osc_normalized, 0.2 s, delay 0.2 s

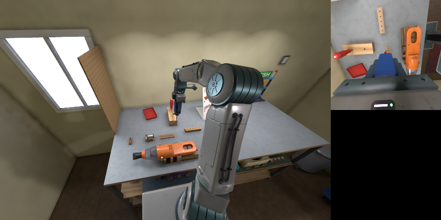R 559 -47 1068, 0 -1 -100, -100 3 0, 42. Base. Head -10 40. Camera 7 135 1528, 75 -13 -65, -17 -99 0

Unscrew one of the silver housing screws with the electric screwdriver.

[-0.296, 0.013, 0.037, -0.002, 0.001, 0.008, 0.43, 0.000, 0.000, 0.000, 0.000, 0.000]
